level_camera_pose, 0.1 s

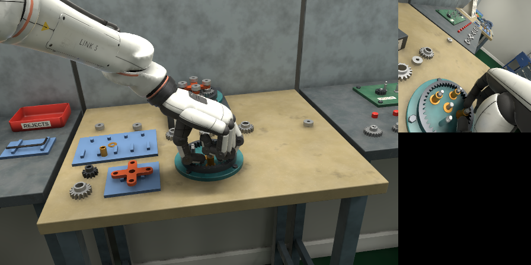R 4 420 640, 5 100 -3, 100 -5 6, 10, tips 24 44 154, 25 89 157, 9 61 100, -15 59 85, -32 57 77. Base. Camera 1289, -3 47 88, 100 6 0
R501605410505600497600495506010t500500500i500500500m500500500r500500500l500500500 B500500500

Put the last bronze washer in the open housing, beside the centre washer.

R501602410505600497600495506009m500501502r500498507l502498506
